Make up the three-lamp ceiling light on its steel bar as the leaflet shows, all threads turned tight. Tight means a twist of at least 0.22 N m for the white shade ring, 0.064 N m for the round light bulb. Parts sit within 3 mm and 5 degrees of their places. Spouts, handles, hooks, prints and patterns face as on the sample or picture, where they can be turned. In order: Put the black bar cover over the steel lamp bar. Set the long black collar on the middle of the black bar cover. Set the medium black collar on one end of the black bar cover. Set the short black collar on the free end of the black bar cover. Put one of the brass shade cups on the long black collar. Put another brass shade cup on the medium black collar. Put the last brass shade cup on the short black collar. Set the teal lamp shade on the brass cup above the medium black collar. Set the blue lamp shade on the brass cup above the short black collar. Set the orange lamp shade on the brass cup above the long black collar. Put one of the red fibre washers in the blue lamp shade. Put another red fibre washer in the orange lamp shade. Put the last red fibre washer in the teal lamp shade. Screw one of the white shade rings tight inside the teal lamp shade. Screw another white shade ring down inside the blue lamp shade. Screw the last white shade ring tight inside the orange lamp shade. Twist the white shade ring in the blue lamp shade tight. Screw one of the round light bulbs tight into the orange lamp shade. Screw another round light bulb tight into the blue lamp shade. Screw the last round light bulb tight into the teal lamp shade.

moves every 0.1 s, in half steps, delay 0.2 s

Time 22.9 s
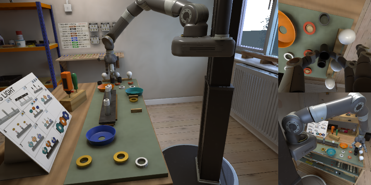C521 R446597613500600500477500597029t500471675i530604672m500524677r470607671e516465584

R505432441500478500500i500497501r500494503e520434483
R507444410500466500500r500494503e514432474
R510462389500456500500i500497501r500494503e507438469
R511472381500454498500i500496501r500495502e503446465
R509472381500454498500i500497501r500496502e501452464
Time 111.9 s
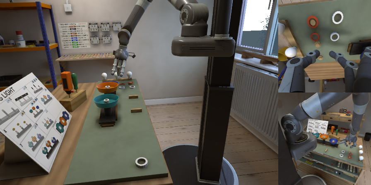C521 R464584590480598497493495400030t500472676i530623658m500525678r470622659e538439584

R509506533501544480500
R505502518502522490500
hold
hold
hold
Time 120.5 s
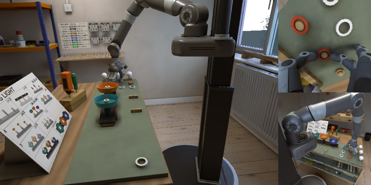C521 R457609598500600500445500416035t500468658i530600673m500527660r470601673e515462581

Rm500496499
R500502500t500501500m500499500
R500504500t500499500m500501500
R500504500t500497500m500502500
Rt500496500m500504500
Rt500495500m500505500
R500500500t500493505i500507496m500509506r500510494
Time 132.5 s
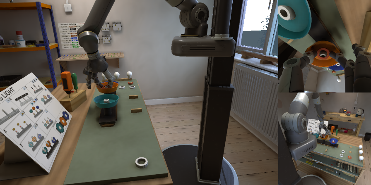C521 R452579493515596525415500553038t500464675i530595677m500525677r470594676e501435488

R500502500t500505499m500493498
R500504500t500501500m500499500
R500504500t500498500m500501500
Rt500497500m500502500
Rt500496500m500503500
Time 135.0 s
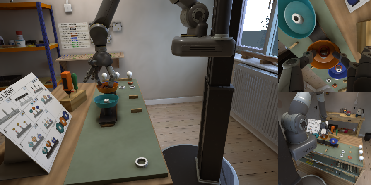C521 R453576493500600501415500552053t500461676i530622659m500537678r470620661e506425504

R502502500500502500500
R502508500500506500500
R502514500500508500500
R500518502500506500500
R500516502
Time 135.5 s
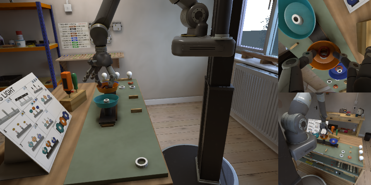C521 R453577493500600500416500554053t500461676i530625657m500537678r470625657e506425505

R500512502
R500508500t500499501
R500506500m500502501
Rt500498501
Rt500497501m500503501
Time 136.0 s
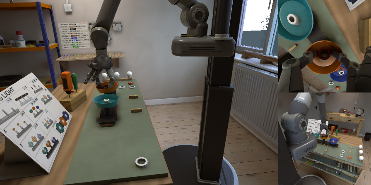C521 R453580493500600500417500556050t500462675i530625657m500535678r470625657e504427504

Rm500504501
Rm500505501
Rt500508500m500496500
R500504498t500505500
Rt500505500m500495500
Rt500505500m500495500
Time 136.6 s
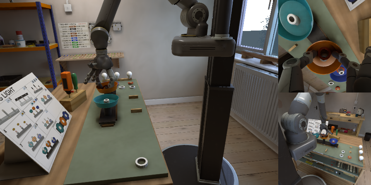C521 R453580493500600500417500556048t500463676i530625657m500534678r470625657e504427504

Rt500505500m500500501
Rt500503499i500499501m500495499r500498501
Rt500507498i500494505m500488496r500495504
Rt500510497i500493506m500482494r500493506
Ri500492506m500484495r500492506
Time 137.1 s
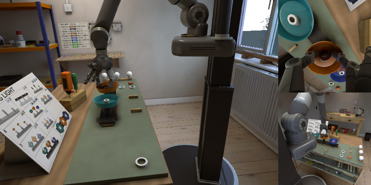C521 R453580493500600500417500556040t500468676i530624657m500531679r470624657e504427504

Rt500511497i500492506m500484496r500492506
Ri500492506r500492506
Ri500492505r500492505
Ri500492505r500492505
R500498500i500492505r500492505
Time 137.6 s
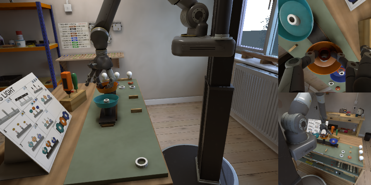C521 R453580493500600500417500556037t500468676i530613666m500529678r470613666e504428504

R500488500i500492505r500492505
R502480502i500492505r500492504
R505474507i500494503r500493503
R508476513i500497501m500484495r500494502
R513484520
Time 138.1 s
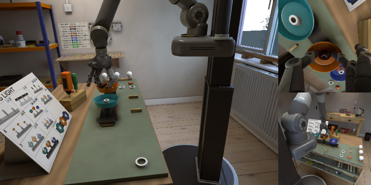C521 R453578493500600500417500556037t500469676i530601674m500529678r470601674e505426504

R515494520i500498501r500498501
R513504516
R508508511
R503512508
R503512506
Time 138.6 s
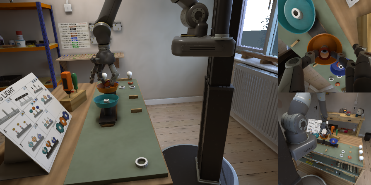C521 R456575498500600500417500556037t500468676i530596676m500529678r470595676e509423507

R503512504
R502512502
R500510500
R500506500
hold
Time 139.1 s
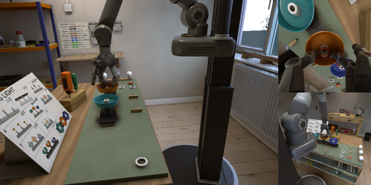C521 R457578499500600500417500556037t500468676i530596676m500529678r470594676e507424507

hold
R500498498504500497500
R500496498509500495500
R497496494509500495500
R495496493507500495500
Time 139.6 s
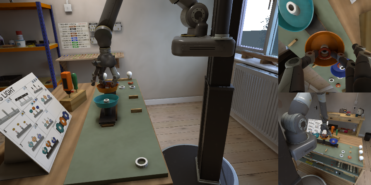C521 R457578499502600502417500556037t500468676i530596676m500529678r470594676e506425504

R495498491
R492502489e495506497
Re496504503
R500500498
hold
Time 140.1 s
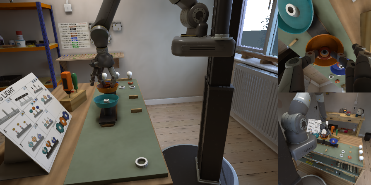C521 R456578497504600507417500556037t500468676i530596676m500529678r470594676e506426502

hold
R500500502493500505500
R503502504483500511500
R503500508480500513500
R503500506480500515500
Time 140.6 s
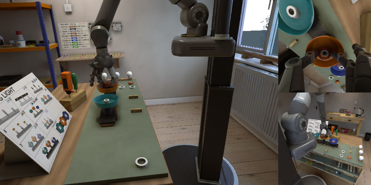C521 R455578496503600505417500556037t500468676i530596676m500529678r470594676e506426503

R503502504480500515500
R503502504482500513500
R501500504487500508500
hold
hold
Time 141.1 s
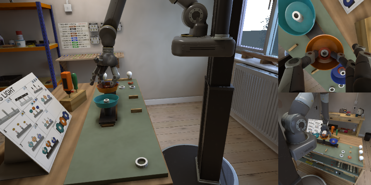C521 R456579497490599487417499556037t500468676i530596676m500529678r470594676e508423520

hold
R502502500
R502506500
R500510500
R498510500
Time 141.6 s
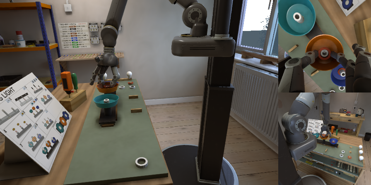C521 R456579497489598484417500556037t500468676i530596676m500529678r470594676e508424523

hold
hold
hold
R502502500t500506499m500492498
R502504500t500499500m500499500
R500504500t500498500m500501500
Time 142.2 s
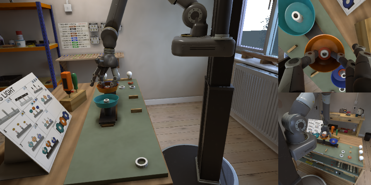C521 R456580497489598484417500556037t500468676i530596676m500529678r470594676e507425523

Rt500497500m500502500
R500504500t500496500m500504500
R500502500t500493500i500508496m500507500r500509496
R500492500t500492500i500517490m500509500r500519490
R500480500t500492500i500517490m500510500r500520488
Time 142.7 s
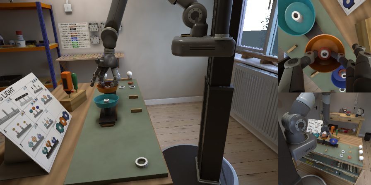C521 R456581497489598484417500556041t500467676i530596676m500530678r470594676e507425523

R500468500t500496500i500516489r500516489
R500464500t500499500i500514490m500502500r500513490
R500478500t500501500i500510492m500498500r500509493
Ri500506495
Ri500503497r500502498
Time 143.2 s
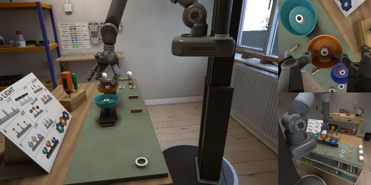C521 R456575497489598484417499556058t500459675i530618663m500540678r470619662e511421523

R500500502r500501499
R502494502500502498500t500495500m500505500r500501499
R503472506500504498500t500487500m500513500
R503454520500508498500t500483500m500517500
R515476560499526494500
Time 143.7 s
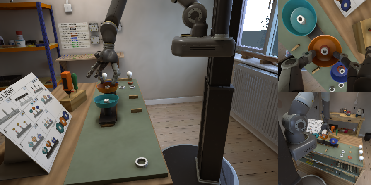C521 R456573497489598484417500556057t500459675i530624657m500539678r470624658e512420523

R527510599501544490500
R530530621501554490500
R532534623501556490500
R534534622501556490500
R532534623502554490500
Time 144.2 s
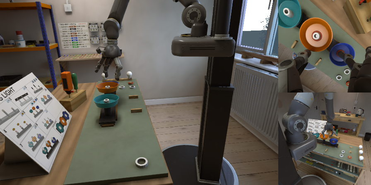C521 R461571517491599487438504579089t500443676i530624657m500555678r470624657e517417529

R530534623503554491500
R532534621503556491500
R534534622505556491500
R532532623505554493500e491530546
R532532621505554493500e493532550
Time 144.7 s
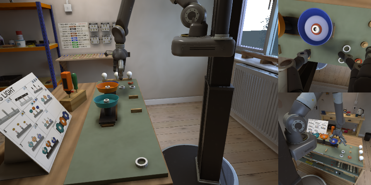C521 R470581551495600492488508599090t500443675i530624657m500555678r470624657e514423541

R532534621505554493500e488536544
R532534621505554495500e486540541
R531532615505552495500e488540538
R526526595506544497500
R518518568506532499500
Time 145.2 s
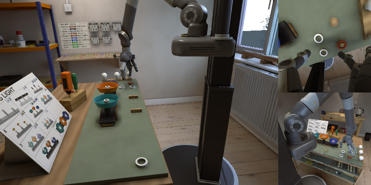C521 R479590585499600497541504591090t500442675i530624657m500555678r470624657e512433554

R509508535504516499500
R501502508
hold
hold
R500514500t500505500m500495500
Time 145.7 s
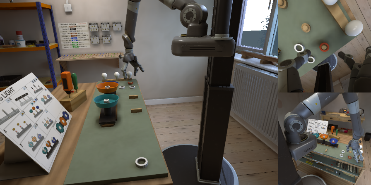C521 R483594601500600500562500578090t500442675i530624657m500555678r470624657e510439560

R500530500t500513500m500488500
R500544500m500488500
R498550500t500512500m500488500
R500544500t500512500m500488500
R500530500t500511500m500488500
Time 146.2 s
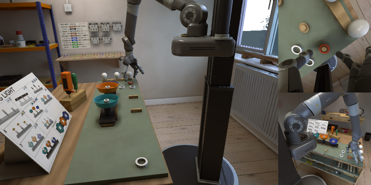C521 R483600601500600500562500578072t500451676i530624657m500546678r470624657e508444562

R500518500t500512500m500488500
R500508500t500511500m500490500
R500504500t500503499i500499501m500496499r500499501
R500504500t500505498i500495505m500490497r500494505
Rt500509497i500493506m500484495r500493506
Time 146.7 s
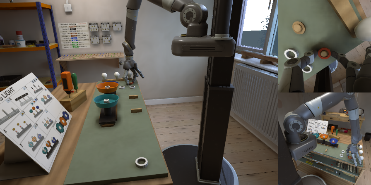C521 R483608601500600500562500578041t500466676i530624657m500531678r470624657e506449565

Ri500493506r500492506
Rt500510498i500492506r500492506
Ri500492506r500492506
Ri500492506r500492505
Ri500492505r500492505
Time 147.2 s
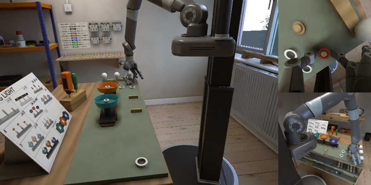C521 R483608601500600500562500578039t500467675i530617664m500529677r470615664e507450565

R500500500i500492505r500492505
R500482500r500492505
R500460498i500494503r500492504
R498428484
R495410464500502500500i500496502r500496502
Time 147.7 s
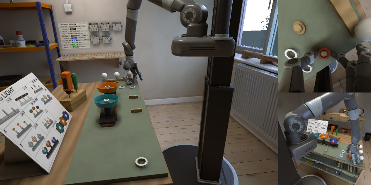C521 R483607601500600500562500578039t500467675i530605672m500529677r470603673e507448565

R488414435500504500500i500495502r500496502
R484434405500504498500
R481454388500504498500
R480468380500506498500i500498501r500499500
R480476378
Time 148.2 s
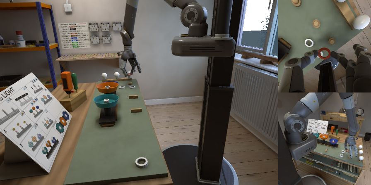C521 R481586587499600500564500577039t500467675i530597675m500529677r470595676e510431548

R478476378498504498500e504472420
R478476380498506500500
R480476382500506500500
R480474380500504498500
R480474378498504498500
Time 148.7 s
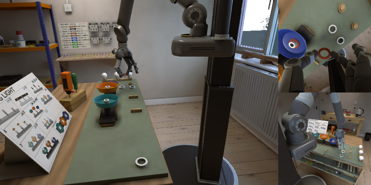C521 R475578554500600500568500574039t500467675i530595676m500529677r470594676e511421525

R478476378498504500500
R478476382500506500500
R480474380500506500500
R480476378500504500500
R480476380500504500500
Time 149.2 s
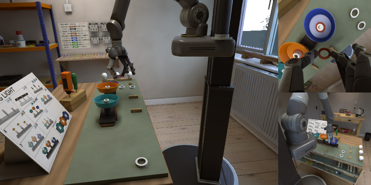C521 R470571520500600500571500570039t500467675i530595676m500529677r470594676e516417500

R478476380498504500500e524498444
R478474382498504500500e523502450
R478476380500504500500e522508446
R480488380500506500500e514516443
R481508386e502526443
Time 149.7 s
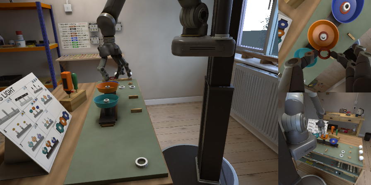C521 R464564486500600500575500567039t500467675i530595676m500529677r470594676e524416482

R485548415498502500500
R490584449498502500500
R495584479
R497560496
R501530504
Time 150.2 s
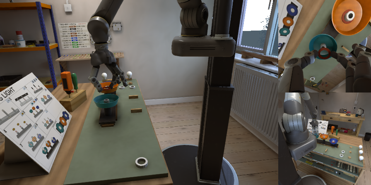C521 R459575459501600501577499564039t500467675i530595676m500529677r470594676e519429465

hold
hold
hold
R500510500
R500520500
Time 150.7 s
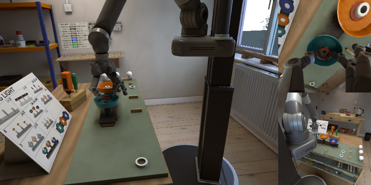C521 R459581460500600500577500564039t500467675i530595676m500529677r470594676e517431465

R500524500
R500520502
R500512502
hold
hold
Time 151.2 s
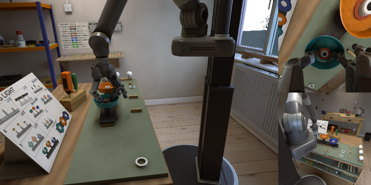C521 R459585459500600500577500564039t500467675i530595676m500529677r470594676e515434464

hold
R500502500t500505499m500493499
Rt500501500m500499500
R500504500t500498500m500501500
Rt500497500m500502500
Rt500496500m500504500
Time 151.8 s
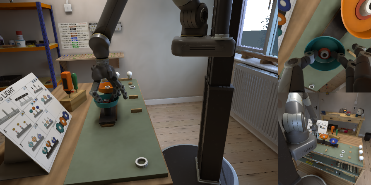C521 R459586459500600500577500564041t500466675i530595676m500530678r470594676e514435464

R500500502t500495500i500508496m500506500r500509496
R500490502t500494500i500517491m500508500r500519489
R502478502t500494501i500517490m500509501r500520488
R502468500t500497501i500516489m500507501r500518488
R500464500t500500501i500514489m500502500r500513491
R498478500t500501500i500511492m500499500r500509493
